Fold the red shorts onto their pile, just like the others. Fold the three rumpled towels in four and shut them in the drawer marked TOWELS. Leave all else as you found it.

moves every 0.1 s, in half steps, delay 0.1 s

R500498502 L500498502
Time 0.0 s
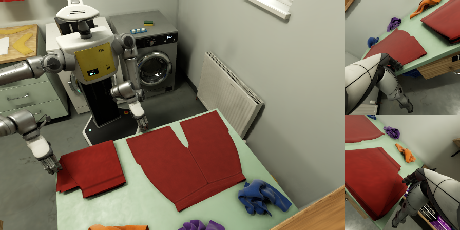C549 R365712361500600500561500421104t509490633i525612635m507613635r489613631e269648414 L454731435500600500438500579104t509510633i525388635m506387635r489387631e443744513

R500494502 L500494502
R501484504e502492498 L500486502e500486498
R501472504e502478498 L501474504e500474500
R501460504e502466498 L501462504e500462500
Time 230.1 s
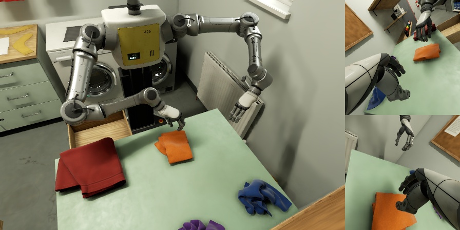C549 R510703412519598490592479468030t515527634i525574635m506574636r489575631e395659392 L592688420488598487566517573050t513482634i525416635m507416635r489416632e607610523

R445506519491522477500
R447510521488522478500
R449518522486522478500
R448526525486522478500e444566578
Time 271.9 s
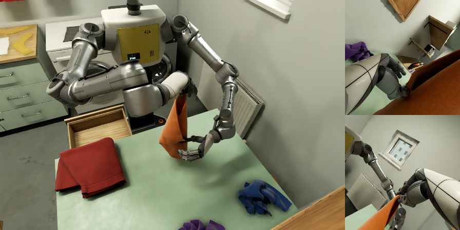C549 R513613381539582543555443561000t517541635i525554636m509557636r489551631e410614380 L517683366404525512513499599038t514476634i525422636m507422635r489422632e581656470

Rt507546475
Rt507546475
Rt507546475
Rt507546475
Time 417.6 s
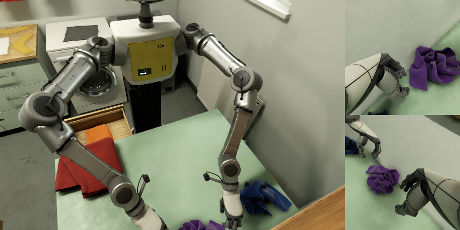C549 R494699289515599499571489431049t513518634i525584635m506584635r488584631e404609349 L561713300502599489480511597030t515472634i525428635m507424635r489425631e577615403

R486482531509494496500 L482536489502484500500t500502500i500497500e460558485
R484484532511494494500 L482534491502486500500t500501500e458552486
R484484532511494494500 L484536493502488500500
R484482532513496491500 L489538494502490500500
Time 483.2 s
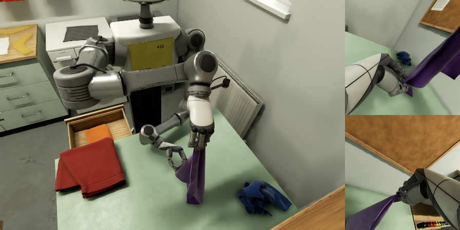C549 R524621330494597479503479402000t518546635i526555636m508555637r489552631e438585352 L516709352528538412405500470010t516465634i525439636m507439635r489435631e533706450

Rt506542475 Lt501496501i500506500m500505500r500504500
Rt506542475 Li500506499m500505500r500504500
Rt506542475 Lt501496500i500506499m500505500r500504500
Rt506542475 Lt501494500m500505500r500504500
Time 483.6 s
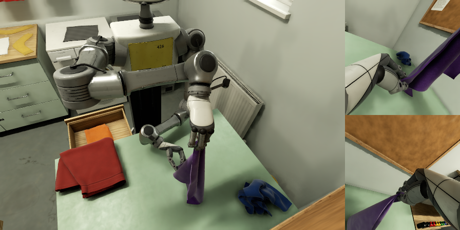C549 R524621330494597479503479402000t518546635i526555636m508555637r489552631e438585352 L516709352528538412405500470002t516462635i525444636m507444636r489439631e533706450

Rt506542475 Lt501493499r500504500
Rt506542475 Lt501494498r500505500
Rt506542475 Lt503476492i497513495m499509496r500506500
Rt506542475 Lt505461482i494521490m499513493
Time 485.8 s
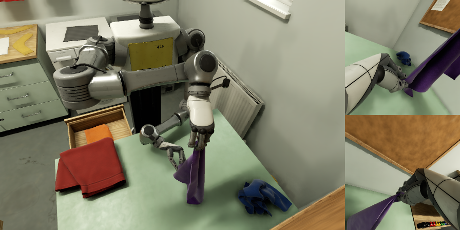C549 R524621330494597479503479402000t518546635i526555636m508555637r489552631e438585352 L516709352528538412405500470000t517459635i525448635m508446637r489449631e533706450

R497498505500498500500t506542475e493488504 L510494510500508500500t506455475e515506515
R495498507500494498500t506542475e484484503 L522492518500514500500t506455475e529514535
R492498510497490496500t506542475e476486501 L536488528502520500500t506455475e549516552
R490498512497488496500t506542475e471488499 L543482532502526500500t506455475
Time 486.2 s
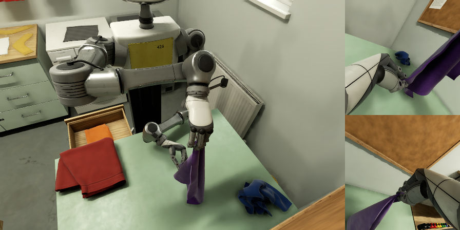C549 R523621330494597478505479402000t518546635i526555636m508555637r489552631e436583353 L518708353523538411403500475000t517459635i525448635m508446637r489449631e536707454

R488500511498486498500t506542475 L550478535502530500500t506455475
R487500509499486496500t506542475 L554478534502532500500t506455475e581504570
R487502509499484496500t506542475 L555478532502532500500t506455475e576502575
R486502511497484496500t506542475 L552474528502530498500t506456475e583490561
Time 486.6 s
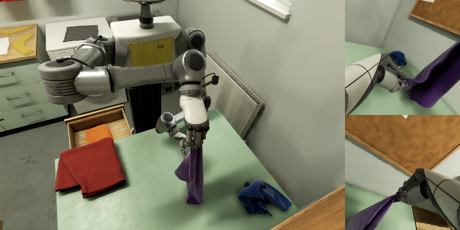C549 R521622332499597476515477404000t518546635i526555636m508555637r489552631e430582353 L529704361501541409400500498000t517459635i525448635m508446637r489449631e552709467

R485502509497488496500t506542475 L554472526507528495500t506456475e592474543
R487504509499488494500t506542475 L555470522512528489500t506456475e594464533
R485506507499488494500t506542475 L555470522514526487500t506456476e595458526
R485508509499488494500t506542475 L555468520514526487500t506456476
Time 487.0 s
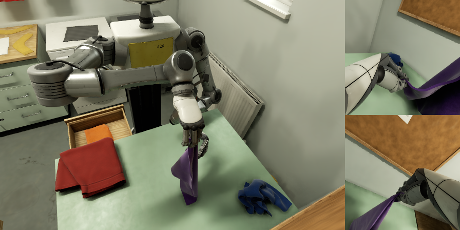C549 R519623333505597475523474406000t518546635i526555636m508555637r489552631e423583352 L539699365485547413402504519000t517458635i526448635m508446637r489449631e571705477

R483508507499490494500t506542475 L554466518514526487500t506456476
R483510509499490494500t506542475 L554464518514526487500t506456476e594434522
R483512507499488494500t506542475 L552464518516526487500t506457476e594424520
R485512507499488494500t506542475e468534494 L552462516516526487500t506457476e592414521
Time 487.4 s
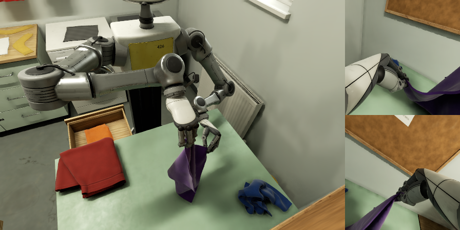C549 R516625335511596474530472409000t518546635i526555636m508555637r489552631e416586351 L550693369474557422408510538000t517458635i526447635m508446637r489449631e590693483

R485514507499488494500t506542475 L552460514514526487500t506457476e586408522
R485516507499490494500t506542475 L549462513514526487500t506457476e580402521
R487516509499490494500t506542475 L547460513513526485500t506457476
R488516511499490494500t506542475 L543460514513524483500t506457476
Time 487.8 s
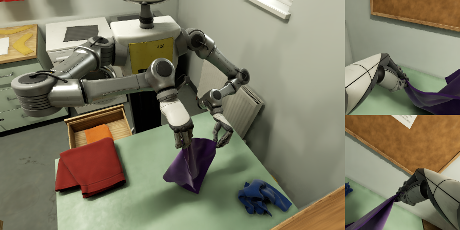C549 R514628336516595474535470411000t518546635i526555636m508555637r489552631e409592350 L560687372467566433417513554000t517457635i526447635m508446637r489449631e608675487

R487518509499490494500t506542475 L541458512510522480500t506457476
R487522509499492494500t506542475 L541458510508520476500t506457476
R487524509499492494500t506542475 L538454509505520473500t506457476
R487526509499492494500t506542475 L538454509505520473500t506458476
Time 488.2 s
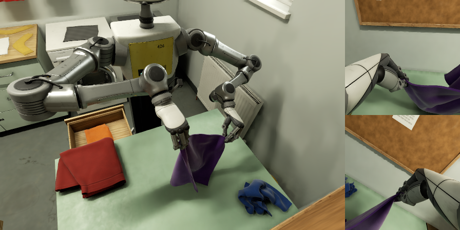C549 R512633337521594475540468414000t518546635i526555636m508555637r489552631e404596350 L570678375468577444430521569000t517457634i526447635m508446637r489449631e619655492

R489530508501492494500t506542475 L538454507505520475500t506458476
R489532508501492494500t506542475 L536454505505520475500t506458476e521412512
R489534508499492494500t506542475 L536452505505518475500t506458476e517414513
R489536508499492494500t506542475 L536450505505518473500t506458476e513412514
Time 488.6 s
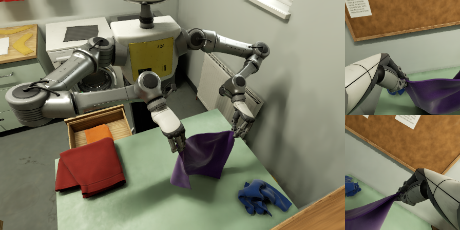C549 R510639339527593476543466417000t518546635i526555636m508555637r489552631e399603350 L578669376476584451446530579000t517457634i526447636m508446637r489449631e624637495

R489538508499492494500t506542475 L533450504505520475500t506458476e507422513
R490540510499492494500t506542475 L533450502505520475500t506458476e504430509
R492540510499494494500t506542475 L529450502504518477500t506458476e498438511
R493538507501494496500t506542475 L525456501504516479500t506458476e500446508
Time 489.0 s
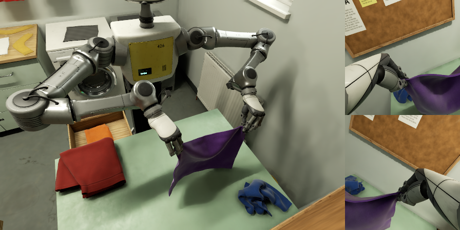C549 R509647341531592476547463419000t518546635i526554636m508555637r489552631e395610351 L586660377486589457464536586000t517456634i526447636m508446637r489449631e626620498

R495528505501494496500t506542475 L521462502502512481500t506458476
R495520505t506542475e490514502 L513474502502508487500t506459476
R497508505500498498500t506542475 L504484501501504494500t506459476
Rt506542475 L500494502t506459476
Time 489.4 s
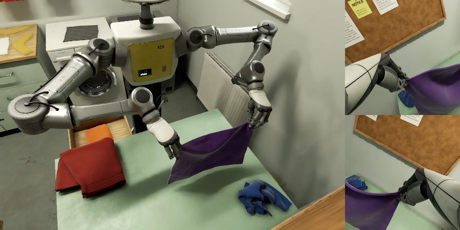C549 R509653341534591477548463421000t518546635i526554636m508555637r489552631e392616352 L590653377493591460475538589000t517456634i526446636m508446637r489449631e625611501

Rt506542475 Lt506459476
Rt506542475 Lt506459476
R496498501t506542475 Lt506459476
Rt506542475 Lt506459476
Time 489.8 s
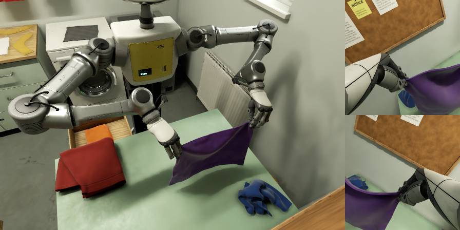C549 R509653341534591478548463421000t518546635i526554636m508555637r489552631e392616352 L591653377493591460475537589000t517456634i526446636m508446637r489449631e625610501

R494498499t506542475 L494498501t506459476
Rt506542475 Lt506459476
Rt506542475 L494498501t506459476
Rt506542475 Lt506459476
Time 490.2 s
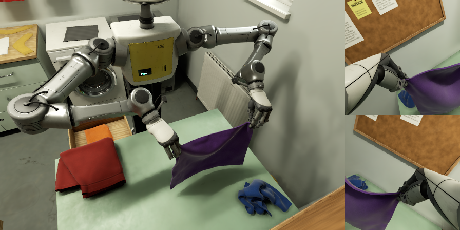C549 R508653341534591478548462421000t518546635i526554636m508555637r489552631e391616352 L590653377493591460475537589000t517456634i526446636m508446637r489449631e625610500

Rt506542475 Lt506459476
Rt506542475 Lt506459476
Rt506542475 Lt506459476
Rt506542475 Lt506459476
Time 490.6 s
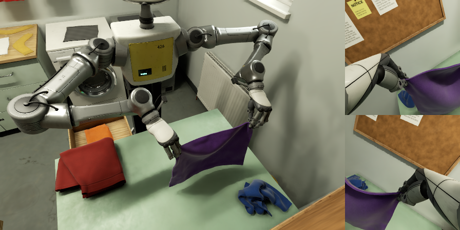C549 R508653341534591478548462421000t518546635i526554636m508555637r489552631e391616352 L590653377493591460475537589000t517456634i526446636m508446637r489449631e625610500

Rt506542475 Lt506459476
Rt506542475 Lt506459476
Rt506542475 Lt506459476
Rt506542475 Lt506459476
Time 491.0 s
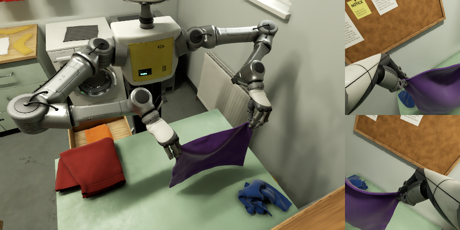C549 R508653341534591478548462421000t518546634i526554636m508555637r489552631e391616352 L590653377493591460475537589000t517456634i526446636m508446637r489449631e625610500

Rt506542475 Lt506459476
Rt506542475 Lt506459476
Rt506542475 Lt506459476
Rt506542475 Lt506459476
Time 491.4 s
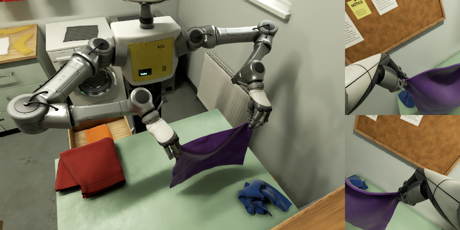C549 R508653341534591478548462421000t518546635i526554636m508555637r489552631e391616352 L590653377493591460475537589000t517456634i526446636m508446637r489449631e625610500

Rt506542475 Lt506459476
Rt506542475 Lt506459476 B496500500
Rt506542475 Lt506459476 B488501500
Rt506542475 Lt506459476 B477501501
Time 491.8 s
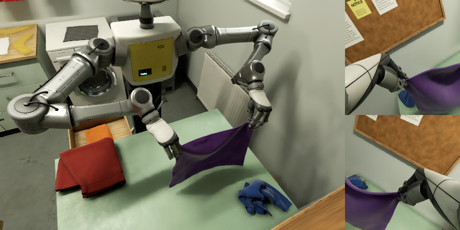C549 R508654341534591478548463421000t518546634i526554636m508555637r489552631e391616352 L590653377493591460475537589000t517456634i526446636m508446637r489449631e625610501

Rt506542475 L496494509500500498500t506459476 B466502501
Rt506542475 Lt506459476 B456502501
Rt506542475 Lt506459476 B448503501
Rt506542475 Lt506459476 B441503502
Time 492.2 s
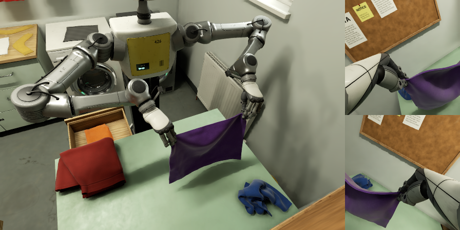C549 R503653357534591478548462421000t518546634i526554636m508555637r489552631e387616364 L585653392493591460475537589000t517456634i526446636m508446637r489449631e621610514

Rt506542475 Lt506459476 B435503502
Rt506542475 Lt506459476 B431503502
Rt506542475 Lt506459476 B430503502
Rt506542475 Lt506459476 B430504502
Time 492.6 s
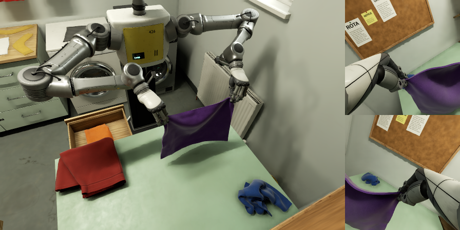C549 R495653382534591478549463421000t518546634i526554636m508555637r489552631e379616389 L576653418494591460474537589000t517456634i526446636m508446637r489449631e612610539

Rt506542475 Lt506459476 B431504502
Rt506542475 Lt506459476 B434503501
Rt506542475 Lt506459476 B439503501
Rt506542475 Lt506459476 B446503502
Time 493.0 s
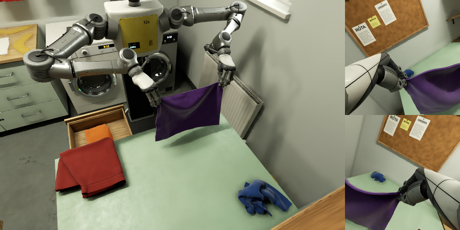C549 R487653406534591478549462421000t518546634i526554636m508555637r489552631e370616415 L568653443494591460474537589000t517456634i526446636m508446637r489449631e602611566

Rt506542475 Lt506459476 B454502502
Rt506542475 Lt506459476 B463501501
Rt506542475 Lt506459476 B473501500
Rt506542475 Lt506459476 B485501500
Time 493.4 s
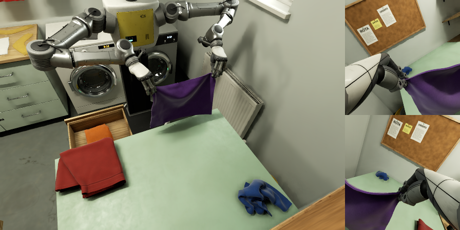C549 R481653425535591478549462422000t518546634i526554636m508555637r489552631e364616433 L562653462494591460474537589000t517456634i526446636m508446637r489449631e595611585

Rt506542475 Lt506459476
Rt506542475 Lt506459476
Rt506542475 Lt506459476
Rt506542475 Lt506459476
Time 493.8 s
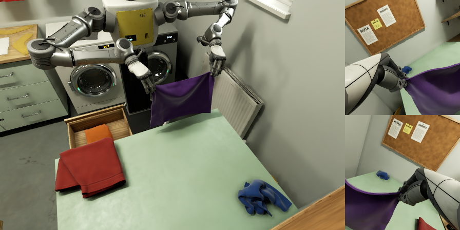C549 R480654428534591478549463422000t518546634i526554636m508555637r489552631e363616437 L561654464494591460473537589000t517456634i526446636m508446637r489449631e594611589

Rt506542475 Lt506459476
Rt506542475 Lt506459476
Rt506542475 Lt506459476
Rt506542475 Lt506459476
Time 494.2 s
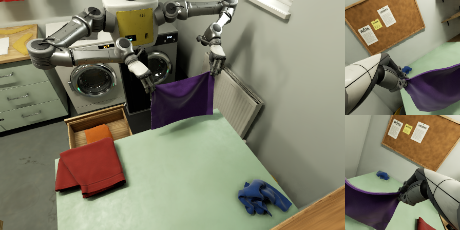C549 R479653429535591478549462422000t518546634i526554636m508555637r489552631e363616437 L561653465494591460474537589000t517456634i526446636m508446637r489449631e594610589

Rt506542475 Lt506459476
Rt506542475 Lt506459476
Rt506542475 Lt506459476
Rt506542475 Lt506459476
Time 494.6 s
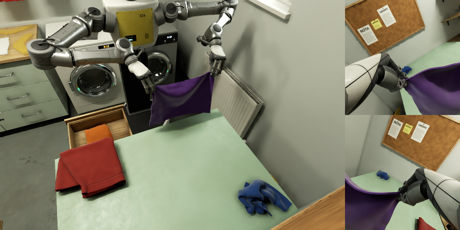C549 R480653428534591478549463422000t518546634i526554636m508555637r489552631e363616437 L561653465494591460474537589000t517456634i526446636m508446637r489449631e594611589

Rt506542475 Lt506459476
Rt506542475 Lt506459476
Rt506542475 Lt506459476
Rt506542475 Lt506459476
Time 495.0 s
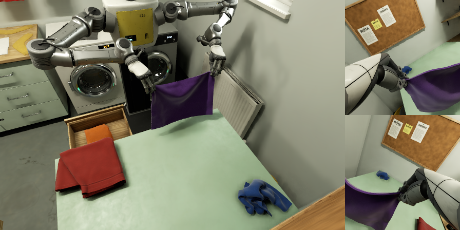C549 R479653428534591478549462422000t518546634i526554636m508555637r489552631e363616437 L561653465494591460474537589000t517456634i526446636m508446637r489449631e594611589

Rt506542475 Lt506459476
R491500504t506542475 L493500504t506459476
R481504506502500502500t506542475 L485504505502500500500t506459476
R467510508505500503500t506542475 L475510507504502501500t506459476
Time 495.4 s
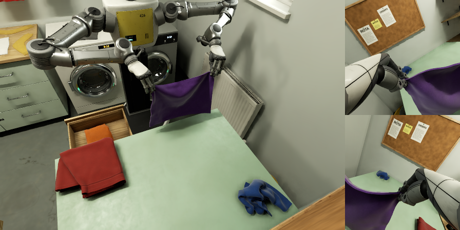C549 R479654428534591478549463422000t518546634i526554636m508555637r489552631e362616437 L560654465494591460473537589000t517456634i526446636m508446637r489449631e594611589

R455514511505502503500t506542475 L467514508507502503500t506459476
R451522512507502503500t506542475 L463520511509502502500t506459476
R454526513507502505500t506542475 L463526511509502502500t506459476
R460530516509500504500t506542475 L470530512509502502500t506459476
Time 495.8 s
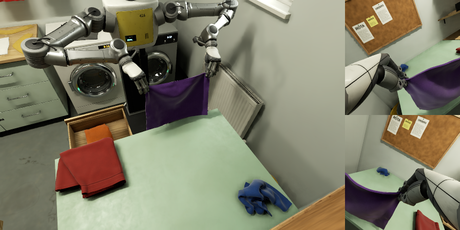C549 R470658430532593482549467419000t518546634i526554636m508555637r489552631e355616440 L554657467492593465474532591000t517456634i526446636m508446637r489449631e594613587

R472532516507500505500t506542475 L478532514509502502500t506459476
R483536516507500505500t506542475e493510504 L485536515506502501500t506459476
R489540516t506542475e502516500 L489540516504502501500t506459476
R491544516502500502500t506542475 L493544516t506459476
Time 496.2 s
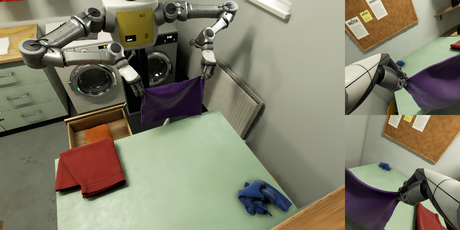C549 R465665434529595486550473418000t518546634i526555636m508555637r489552631e351618442 L550665470490595469475527593000t517456634i526446636m508446637r489449631e595616585

R493548516502500502500t506542475 L492546514502500502500t506459476
R492548514502500502500t506542475 L492548512504500501500t506459476
R494550511502500502500t506542475 L494550511t506459476
R495544507502500502500t506542475 L496544509502500500500t506459476e497528494
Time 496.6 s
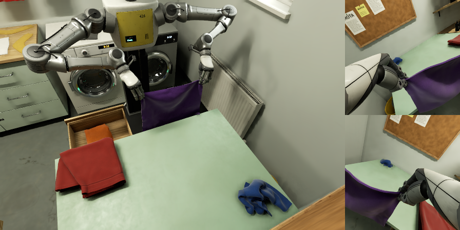C549 R464675436528595487550475417000t518546634i526555636m508555637r489552631e350625442 L549675472489595472475525593000t517456634i526446636m508446637r489449631e595623586

R497536505t506542475 L495536507t506459476e500520498
R496522503t506542475 L497520505t506459476e500514498
Rt506542475 L497510505t506459476
R498498502t506542475 Lt506459476
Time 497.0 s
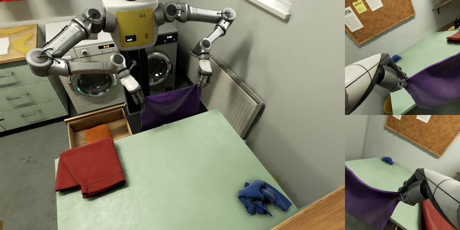C549 R463682437527596488550476417000t518546634i526555636m508555637r489552631e351631443 L548682473489595472475525594000t517456634i526446636m508446637r489449631e594627586

Rt506542475 Lt506459476
Rt506542475 Lt506459476
Rt506542475 Lt506459476
Rt506542475 Lt506459476
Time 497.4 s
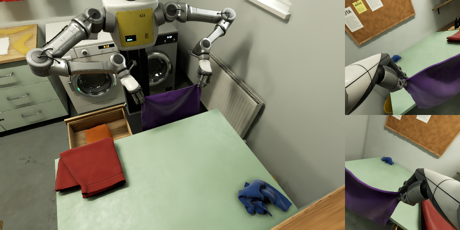C549 R463682437527596488550476417000t518546634i526555636m508555637r489552631e351631443 L548682473489595472475525594000t517456634i526446636m508446637r489449631e594627586

R500498502t506542475 L500496500t506459476
Rt506542475 Lt506459476
Rt506542475 Lt506459476
R498498502t506542475 L498498502t506459476
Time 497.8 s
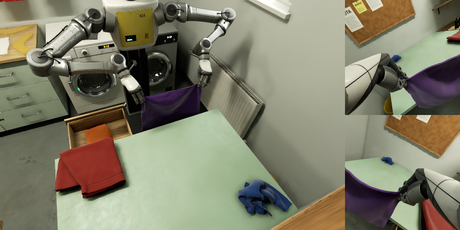C549 R464682437527596488550476417000t518546634i526555636m508555637r489552631e351631443 L548682473489595472475525594000t517456634i526446636m508446637r489449631e594627586

Rt506542475 Lt506459476
Rt506542475 Lt506459476
Rt506542475 Lt506459476
Rt506542475 Lt506459476
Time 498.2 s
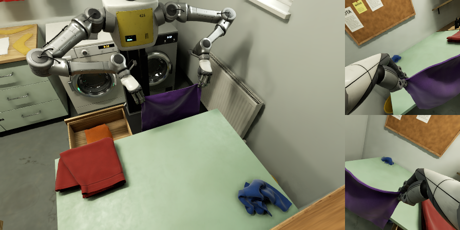C549 R464682437527596488550476417000t518546634i526555636m508555637r489552631e351631443 L548682473489595472475525594000t517456634i526446636m508446637r489449631e594627586

Rt506542475 Lt506459476
Rt506542475 Lt506459476
Rt506542475 Lt506459476
Rt506542475 Lt506459476
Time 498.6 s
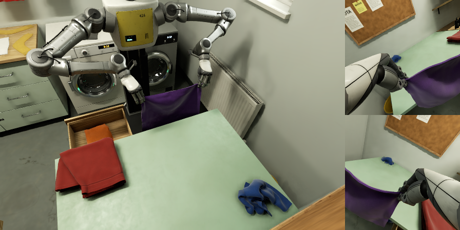C549 R464682437527596488550476417000t518546634i526555636m508555637r489552631e351631443 L548682473489595472475525594000t517456634i526446636m508446637r489449631e594627586

Rt506542475 Lt506459476
Rt506542475 Lt506459476
Rt506542475 Lt506459476
Rt506542475 Lt506459476
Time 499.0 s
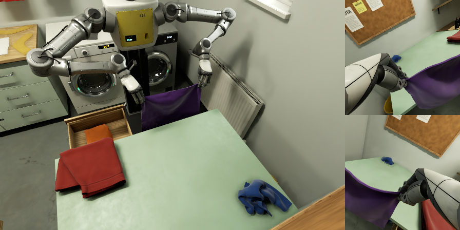C549 R464682437527596488550476417000t518546634i526555636m508555637r489552631e351631443 L548682473489595472475525594000t517456634i526446636m508446637r489449631e594627586

Rt506542475 Lt506459476
Rt506542475 Lt506459476
Rt506542475 Lt506459476
R498498500t506542475 L500498500t506459476
